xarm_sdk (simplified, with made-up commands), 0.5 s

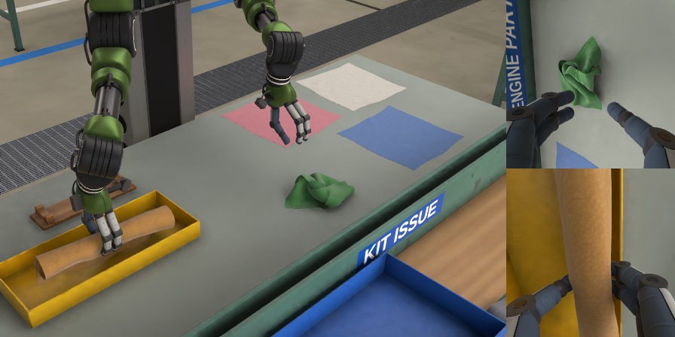R 387 -514 868, 16 0 -99, 99 -2 16, 21, tips 0 -21 143, 12 18 146, -12 17 146. L 432 30 931, 48 -1 -88, -88 2 -48, 40, tips 0 29 146, 12 -28 147, -12 -28 147. Base. Camera 1316 -1024 1724, -58 60 -54, 71 70 2
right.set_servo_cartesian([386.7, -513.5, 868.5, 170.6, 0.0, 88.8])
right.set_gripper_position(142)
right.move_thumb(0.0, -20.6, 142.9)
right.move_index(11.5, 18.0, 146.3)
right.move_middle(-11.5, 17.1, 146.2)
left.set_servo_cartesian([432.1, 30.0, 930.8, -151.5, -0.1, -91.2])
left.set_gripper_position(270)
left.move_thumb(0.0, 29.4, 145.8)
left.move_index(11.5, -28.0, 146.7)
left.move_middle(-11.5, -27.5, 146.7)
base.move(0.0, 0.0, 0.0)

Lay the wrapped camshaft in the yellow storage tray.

right.set_servo_cartesian([366.6, -512.6, 840.6, 176.9, -0.1, 88.4])
right.set_gripper_position(41)
right.move_thumb(0.0, 7.5, 129.2)
right.move_index(11.5, -7.3, 134.7)
right.move_middle(-11.5, -7.4, 134.5)
left.set_servo_cartesian([432.1, 30.1, 930.8, -151.6, -0.2, -91.2])
left.set_gripper_position(271)
left.move_thumb(0.0, 29.4, 145.9)
left.move_index(11.5, -28.1, 146.6)
left.move_middle(-11.5, -27.6, 146.6)
base.move(0.1, -0.1, 0.0)
